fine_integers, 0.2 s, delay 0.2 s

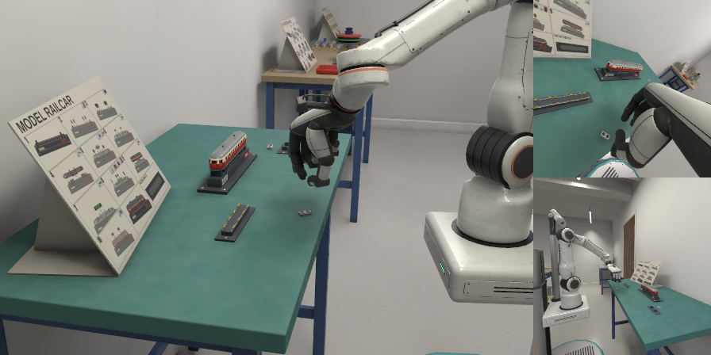R 468 58 68, 2 -2 -100, 47 -88 2, 9, tips 25 44 154, 25 88 156, 9 62 105, -14 57 94, -31 56 84. Base. Camera 485 1193 485, 6 -94 -34, -100 -6 0
46836,5835,6812,30288,7531,272,942,2468,4432,15424,2537,8834,15617,918,6173,10508,-1401,5729,9376,-3053,5559,8442,0,0,0

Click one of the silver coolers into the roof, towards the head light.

46390,6433,5114,30473,7304,-2,985,2468,4401,15436,2531,8864,15627,915,6177,10525,-1406,5739,9403,-3037,5618,8399,-7,2,1
